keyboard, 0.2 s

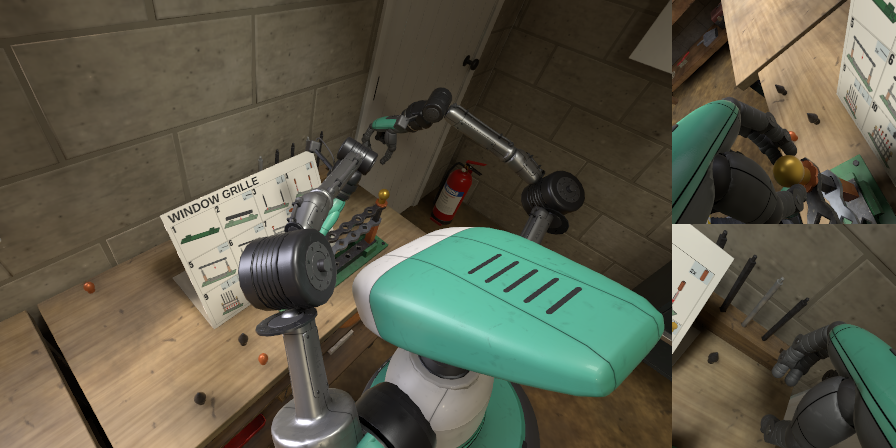R 189 542 802, -3 100 0, -72 -2 69, 35, tips 15 22 124, 24 72 125, 6 72 125, -10 40 66, -21 39 59. L 20 591 508, 1 100 0, 67 0 74, 26, tips 16 -27 124, 24 -68 125, 6 -68 125, -10 -43 56, -22 -42 51. Base. Camera 815, 11 71 69, 99 -15 0

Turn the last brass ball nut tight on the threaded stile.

L> f2 x1
